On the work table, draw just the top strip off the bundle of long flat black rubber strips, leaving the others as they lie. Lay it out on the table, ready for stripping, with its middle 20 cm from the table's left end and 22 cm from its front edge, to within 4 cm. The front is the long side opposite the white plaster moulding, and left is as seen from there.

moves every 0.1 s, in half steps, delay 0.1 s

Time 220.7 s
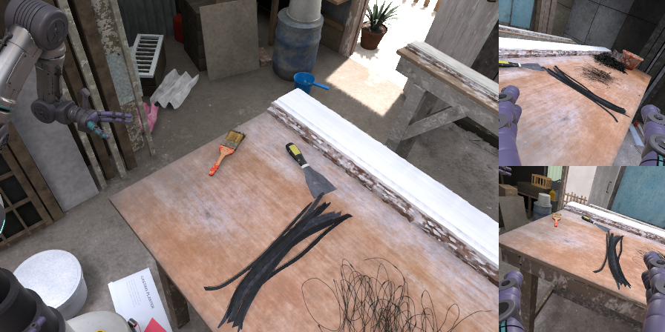C547 R433654301553515583582468453083t500450596i508549597m492549597e369634231 L431652416596507472475472407083t500550596i508451597m492451597e402594426

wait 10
R500504500 L500504500
R500514500e500514500 L500512500e500514500
R500526500e500528500 L500526500e500526497
R500538500e500540500 L500538500e500540497
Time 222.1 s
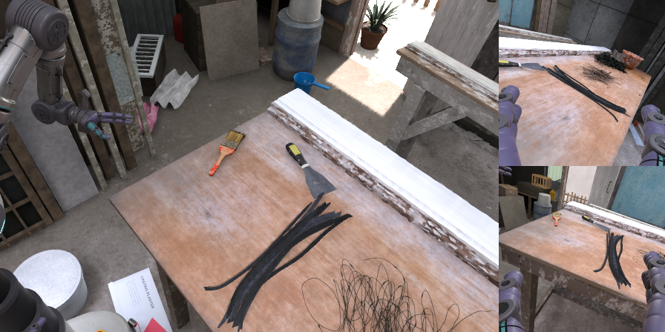C547 R433656301553515583582468453083t500450596i508549597m492549597e369637231 L431654416596507472475472407083t500550596i508451597m492451597e402598427

R500548500e503546500 L500548500e500550503
R500554500e503548500 L500554500e498556509
R500550500e503546500 L500550500e498550506
R500546500e503544500 L500546500e500546503
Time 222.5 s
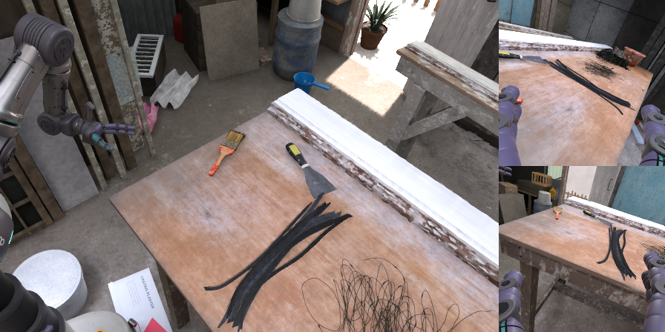C547 R433667301553515583582468453083t500450596i508549597m492549597e369647231 L431664416596507472475472407083t500550596i508451597m492451597e402608428

R500542500e500542500 L500540500e501542498
R500540500e500542500 L500540500e501540498
R499542502e500542500 L498542499e500544500
R500542500e502542501 L498542499e500544500
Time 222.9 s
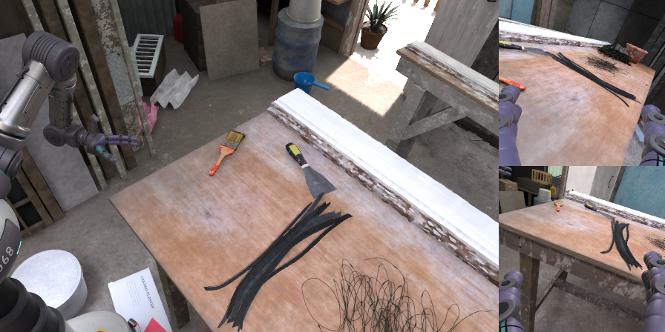C547 R433676301554515583582468453083t500450596i508549597m492549597e369656231 L431674416596507472475472407083t500550596i508451597m492451597e402617428

R500542500e500542500 L500542500e500542500
R500540500e500542500 L500540500e500542500
R500540500e500540500 L500540500e500540500
R500540500e500540500 L500540500e500540500
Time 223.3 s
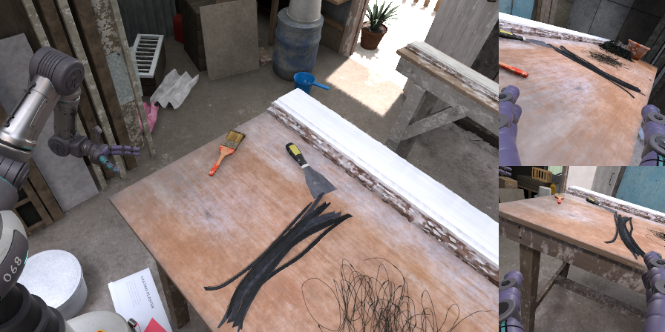C547 R433684301553515583582468453083t500450596i508549597m492549597e369663231 L431681416596507472475472407083t500550596i508451597m492451597e402624428

R500534500e500538500 L500534500e501534496
R500522500e498532499 L500522500e501522488
hold
hold
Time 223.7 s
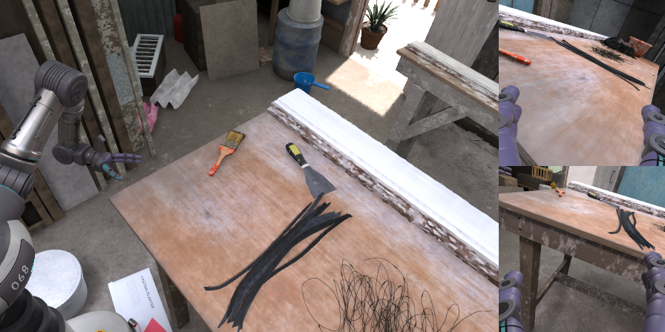C547 R433691301554515583582468453083t500450596i508549597m492549597e369671231 L431689416596507472475472407083t500550596i508451597m492451597e403631426

hold
hold
R500500500
L503500500t500498500i500502500m500502500
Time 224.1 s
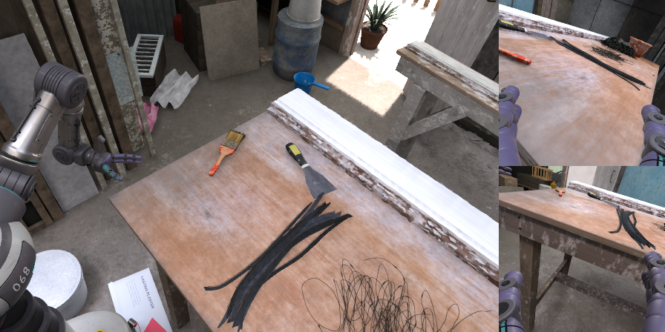C547 R433691301553515583582468453083t500450596i508549597m492549597e369671231 L431689416596507472475472407083t500550596i508451597m492451597e403631426

L514500498507504500500t500494500i500506500m500506500
L529500494514506498500t500491499i500509499m500509499
L547500488522510497500t500490495i500510495m500510495
L559500482527514498500t500490492i500510492m500510492
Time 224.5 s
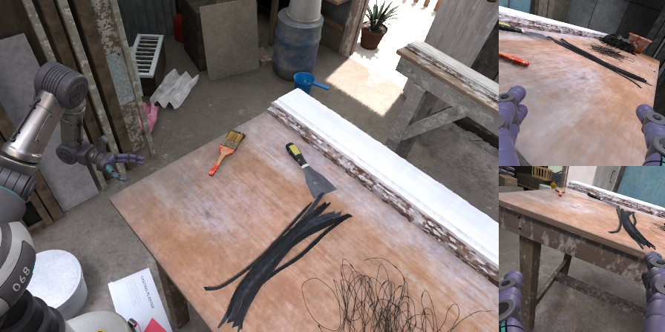C547 R433691301554515583582468453083t500450596i508549597m492549597e369671231 L435689415595508471473477407076t500544596i508457597m492457597e403630425

L565500477531516499500t500491491i500511490m500511490
L566500475534516498500t500491492i500510492m500510492
L566498472535516497500t500491495i500510495m500510495
L564498468535516497500t500491497i500510497m500510497
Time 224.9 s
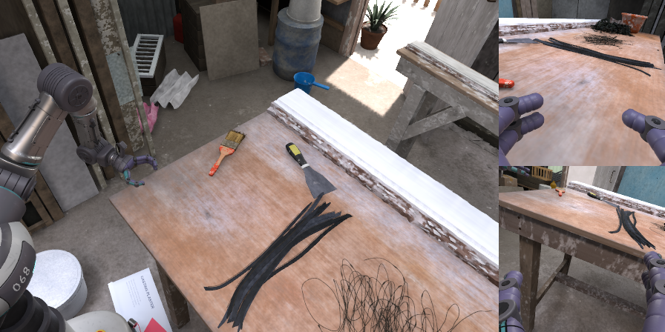C547 R433691301554515583582468453083t500450596i508549597m492549597e369671231 L448689411592514462462498407049t500532587i508471587m492471587e408628419

L559498465535516497500t500492499i500510499m500510499
L555500464535516497500t500491500i500510500m500510500
L553500463534516498500t500495500i500505500m500505500
L551498459534518498500t500494500i500505500m500505500
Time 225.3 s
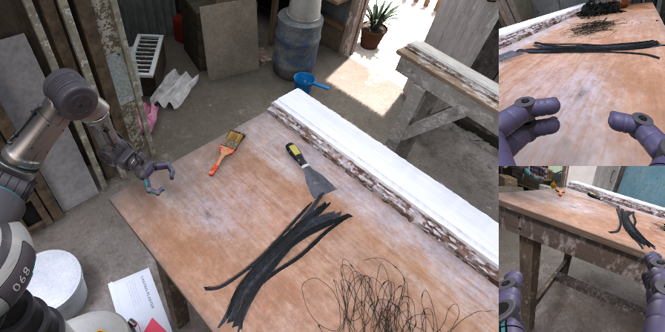C547 R433691301554515583582468453083t500450596i508549597m492549597e369671231 L462689402587523456451525417025t500520584i508484585m492484585e416625408

L553498450535518497500t500500499i500502499m500502499
L556498442535516497500t500496497i500508497m500508497
L555498434535516497500t500501500i500501500m500501500
L551498429534516498500t500497501
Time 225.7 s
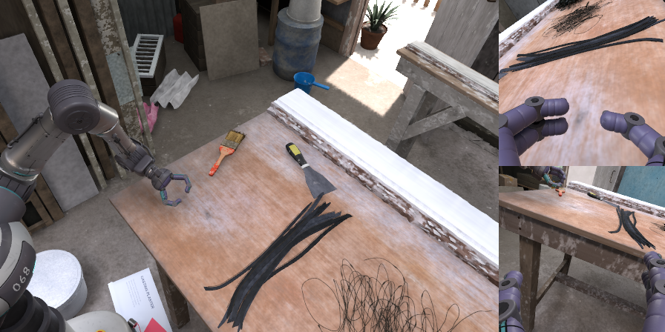C547 R433691301554515583582468453083t500450596i508549597m492549597e369671231 L474688391581533452442546433016t500516583i508489583m492489583e421624394

L544500428534516498500t500496499i500501500m500501500
L537498431535516497500t500490495i500507497m500507497
L525498436535516497500t500499500i500500501m500500501
L515498444534516498500t500501502i500497501m500497501
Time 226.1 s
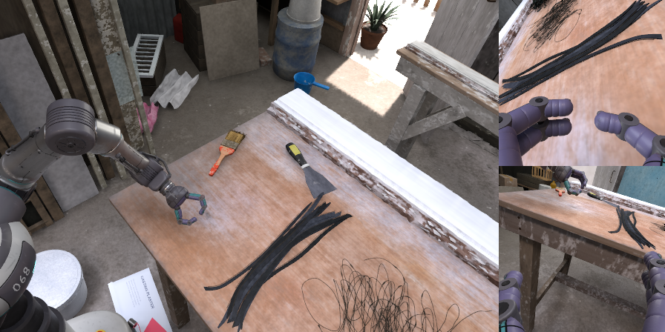C547 R433691301554515583582468453083t500450596i508549597m492549597e369671231 L482689378577543453436560451011t500512582i508490583m492490583e422624383

L506498452534518498500
L500498457535518497500
L496498462535516497500e484490471
L493498467535516497500e482484491
